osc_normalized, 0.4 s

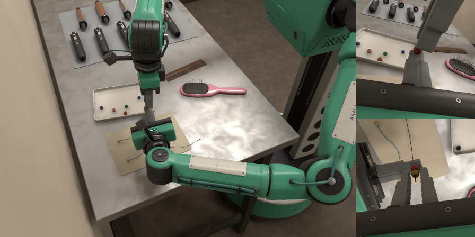R 627 133 153, 9 2 -100, -11 -99 -3, 15. L 631 135 115, -9 -99 -12, -99 8 10, 0. Base. Camera 716 741 789, -18 -62 -76, -95 31 -3

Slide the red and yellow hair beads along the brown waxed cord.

[0.001, 0.003, 0.005, 0.000, 0.000, 0.000, 0.60, 0.000, 0.000, 0.000, 0.000, 0.000, 0.000, 1.00, 0.000, 0.000, 0.000]
